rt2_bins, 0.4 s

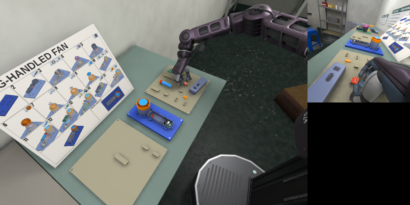R 484 -212 8, -42 19 -89, 37 93 3, 12, tips 15 22 90, 14 57 92, 6 37 62, -9 34 55, -18 33 50. Base. Camera 383 332 561, 27 -55 -79, -91 -42 -2

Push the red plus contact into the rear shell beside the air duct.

0 128 128 125 128 129 128 219 128 128 128 128 128 128 128 128 128 128 128 128 128 128 128 128 128 128
